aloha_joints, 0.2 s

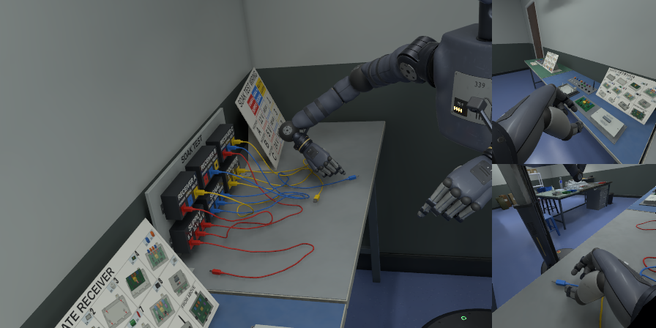R joints -24 67 2 69 112 -103 -85, 177 -508 47, -64 21 -74, 31 95 0, 12, tips 15 28 124, 15 66 125, 7 43 74, -10 41 66, -21 39 60. L joints 31 25 14 128 39 -98 47, 533 277 385, 41 -52 -75, -89 -40 -21, 11, tips 15 -28 124, 15 -65 126, 6 -43 74, -10 -40 66, -22 -39 59. Torso joints 758. Base. Camera 1181 953 953, -37 -82 -43, -87 47 -15
[0.538, 0.432, 0.238, 2.241, 0.674, -1.715, 0.824, 0.11, 0.015, -0.028, 0.124, 0.015, -0.065, 0.126, 0.006, -0.043, 0.074, -0.010, -0.040, 0.066, -0.022, -0.039, 0.059, -0.415, 1.174, 0.032, 1.212, 1.952, -1.799, -1.484, 0.12, 0.015, 0.028, 0.124, 0.015, 0.066, 0.125, 0.007, 0.043, 0.074, -0.010, 0.041, 0.066, -0.021, 0.039, 0.060, 0.758, 0.000, 0.000, 0.000]

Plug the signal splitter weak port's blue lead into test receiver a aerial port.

[0.538, 0.432, 0.239, 2.241, 0.675, -1.716, 0.824, 0.11, 0.015, -0.028, 0.124, 0.015, -0.064, 0.126, 0.006, -0.043, 0.074, -0.010, -0.040, 0.066, -0.022, -0.039, 0.059, -0.476, 1.170, 0.046, 1.261, 1.935, -1.775, -1.509, 0.12, 0.015, 0.028, 0.124, 0.015, 0.066, 0.125, 0.007, 0.043, 0.073, -0.010, 0.041, 0.066, -0.021, 0.039, 0.060, 0.757, 0.000, 0.000, 0.000]
